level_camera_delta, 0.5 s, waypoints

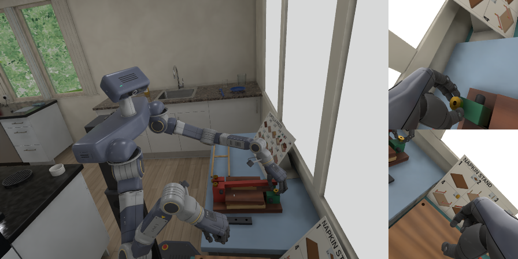R -7 645 492, 0 100 0, 100 0 4, 18, tips 15 24 125, 16 69 125, 7 44 74, -10 40 66, -22 39 59. L 304 784 836, 0 100 1, -65 0 76, 19, tips 17 -31 124, 24 -64 125, 7 -65 125, -9 -40 61, -21 -39 54. Base. Camera 887, -6 43 90, 99 13 0

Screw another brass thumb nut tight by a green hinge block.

R500500500500500500499t500499500i500500500m500500500r500500500l500500500 L500500499499472500503t501502500i500499500m500499500r500500501l500500501
